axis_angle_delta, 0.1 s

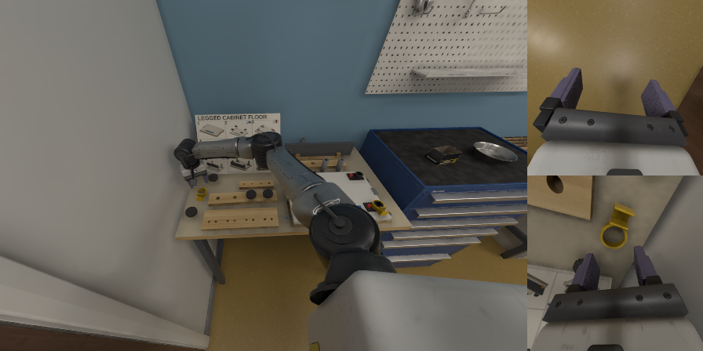R 515 -613 910, 0 0 -100, 83 56 0, 55. L 76 360 392, -31 43 -84, 93 31 -19, 94. Base. Head -85 44. Camera 167 -82 1490, 6 -72 -69, -100 -9 0

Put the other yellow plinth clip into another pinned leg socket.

right position: 0.0 0.0 -0.5; rotation: -0.50 -0.85 -0.18 0.1
left position: 0.1 0.0 0.0
base: 0.0 0.0 0.0
head: 0.1 0.1
